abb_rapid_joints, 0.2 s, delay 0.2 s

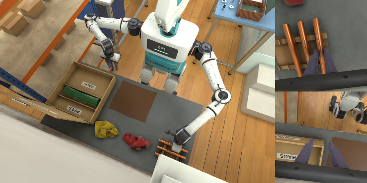R joints 82 79 -68 137 -80 101 -125, 297 -300 948, 0 0 -100, -6 100 0, 49. L joints 88 40 -100 65 -90 74 -60, 604 320 828, 10 1 -99, -99 -6 -11, 18. Torso joints 326. Base. Camera 798 172 1983, -36 -20 -91, -44 90 -2
T_ROB_R: MoveAbsJ [82.3,78.9,-68.1,137.0,-80.3,100.8,-125.0], vmax, fine, tool0;
T_ROB_R: g_MoveTo 49.1;
T_ROB_L: MoveAbsJ [88.2,39.6,-99.8,65.0,-90.0,74.4,-60.4], vmax, fine, tool0;
T_ROB_L: g_MoveTo 17.5;
Set_torso [325.9];
Set_base [0.0,0.0,0.0];

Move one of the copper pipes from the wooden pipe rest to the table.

T_ROB_R: MoveAbsJ [82.3,79.0,-68.1,137.1,-80.3,100.8,-125.0], vmax, fine, tool0;
T_ROB_L: MoveAbsJ [89.1,40.0,-99.6,65.8,-89.9,75.4,-60.2], vmax, fine, tool0;
T_ROB_L: g_MoveTo 0.5;
